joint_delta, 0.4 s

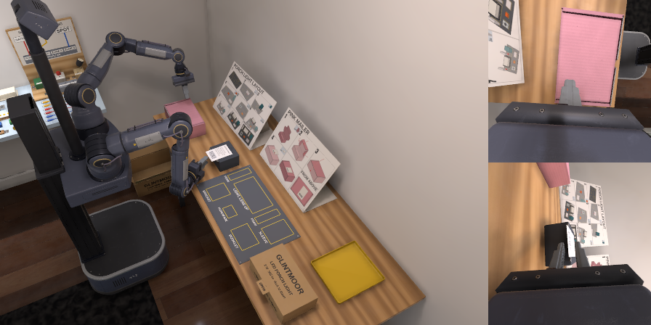R joints 8 75 -35 109 -53 -100 -82, 507 -206 83, 80 58 -11, 14 0 99, 20. L joints 35 61 50 70 -46 69 -75, 587 229 146, -1 -35 -94, -100 3 0, 0. Torso joints 572. Base. Camera 67 -1456 1485, 32 60 -73, 89 -45 1

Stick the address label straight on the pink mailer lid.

R494502507491509512505500 L500501500497500501498500 B500500500
